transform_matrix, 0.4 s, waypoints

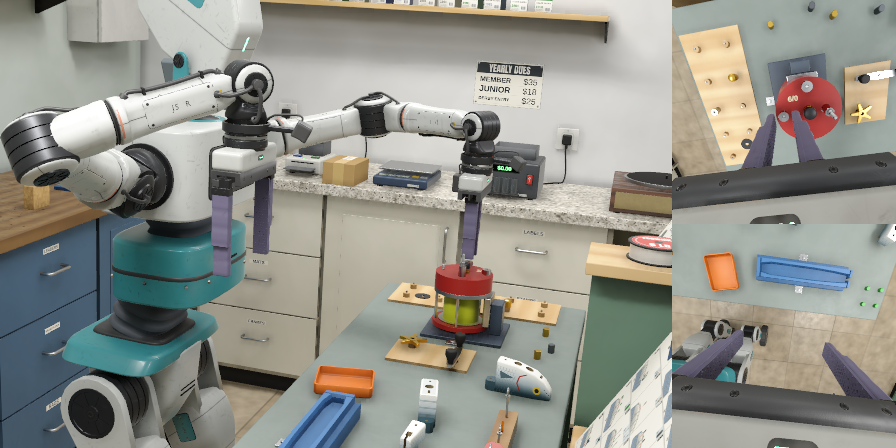R 320 -340 271, 0 0 -100, 0 -100 0, 128. L 548 291 160, 0 0 -100, 1 -100 0, 27. Base. Camera 877 -1585 654, -31 92 -23, 94 33 5
right matrix: 1.000 -0.001 0.001 0.320 -0.001 -1.000 -0.003 -0.340 0.001 0.003 -1.000 0.271; gripper: 0.128
left matrix: 1.000 0.012 -0.002 0.548 0.012 -1.000 0.004 0.291 -0.002 -0.004 -1.000 0.160; gripper: 0.027
base: 0.000 0.000 0.000

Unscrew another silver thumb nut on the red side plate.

left matrix: 1.000 0.009 -0.001 0.548 0.009 -1.000 0.005 0.291 -0.001 -0.005 -1.000 0.140; gripper: 0.009
